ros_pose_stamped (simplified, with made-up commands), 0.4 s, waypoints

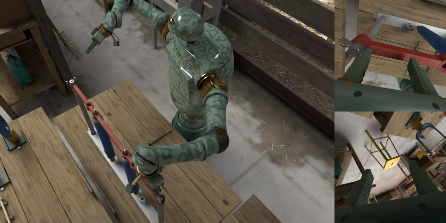R 522 -270 530, 73 -5 -68, 41 83 39, 60. L 483 530 516, -1 2 -100, 27 -96 -2, 61. Base. Camera 567 871 1443, -23 -54 -81, -92 39 1
right_pose: {position: {x: 0.5216, y: -0.2700, z: 0.5305}, orientation: {x: 0.277, y: 0.873, z: 0.097, w: 0.390}}
right_gripper: {position: 0.0601}
left_pose: {position: {x: 0.4834, y: 0.5295, z: 0.5160}, orientation: {x: -0.991, y: -0.135, z: 0.001, w: 0.010}}
left_gripper: {position: 0.0611}
base: {forward: 0.0000, left: 0.0000, turn_left: 0.000}

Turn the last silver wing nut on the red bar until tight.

right_pose: {position: {x: 0.5219, y: -0.2704, z: 0.5306}, orientation: {x: 0.278, y: 0.872, z: 0.097, w: 0.390}}
left_pose: {position: {x: 0.4558, y: 0.5412, z: 0.5160}, orientation: {x: -0.991, y: -0.136, z: 0.004, w: 0.005}}
left_gripper: {position: 0.0610}
base: {forward: -0.0002, left: -0.0001, turn_left: 0.000}
